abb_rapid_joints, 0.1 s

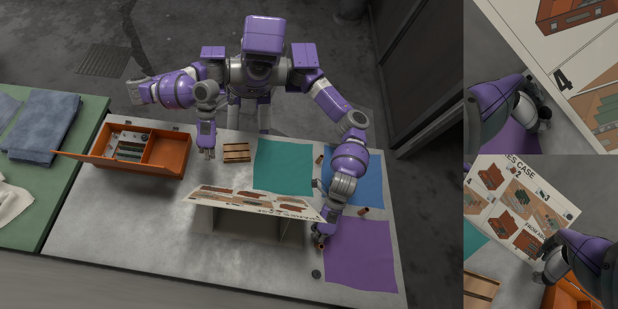R joints 147 59 -75 126 -97 98 -110, 467 -188 172, 0 0 -100, 100 -8 0, 32, tips 15 23 124, 24 70 125, 7 71 125, -10 41 66. L joints 120 36 -73 67 71 -65 16, 719 200 25, 0 0 -100, -97 25 0, 42, tips 15 -18 124, 24 -75 125, 6 -75 125, -10 -40 66. Torso joints 271. Base. Camera 892 -124 955, -46 1 -89, 1 100 1
T_ROB_R: MoveAbsJ [146.8,58.8,-75.1,126.4,-97.0,98.5,-110.4], vmax, fine, tool0;
T_ROB_R: g_MoveTo 32.0;
T_ROB_R: Set_thumb [15.0,23.5,123.8];
T_ROB_R: Set_index [23.6,70.2,125.0];
T_ROB_R: Set_middle [6.6,70.8,125.3];
T_ROB_R: Set_ring [-9.9,40.6,65.7];
T_ROB_L: MoveAbsJ [120.4,36.5,-73.1,67.3,70.9,-64.8,16.0], vmax, fine, tool0;
T_ROB_L: g_MoveTo 41.8;
T_ROB_L: Set_thumb [15.1,-18.2,124.4];
T_ROB_L: Set_index [23.8,-75.2,125.5];
T_ROB_L: Set_middle [5.8,-74.7,125.3];
T_ROB_L: Set_ring [-9.8,-40.3,66.0];
Set_torso [270.8];
Set_base [0.0,0.0,0.0];

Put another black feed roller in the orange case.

T_ROB_R: Set_thumb [15.1,23.3,123.9];
T_ROB_R: Set_index [23.6,70.2,124.9];
T_ROB_R: Set_middle [6.5,70.2,125.4];
T_ROB_R: Set_ring [-9.9,40.9,65.5];
T_ROB_L: MoveAbsJ [119.8,36.6,-73.1,67.5,70.6,-64.3,16.1], vmax, fine, tool0;
T_ROB_L: g_MoveTo 41.5;
T_ROB_L: Set_thumb [15.2,-18.1,124.4];
T_ROB_L: Set_middle [5.8,-74.9,125.3];
T_ROB_L: Set_ring [-10.0,-40.3,66.6];
Set_base [-0.1,-0.1,0.0];
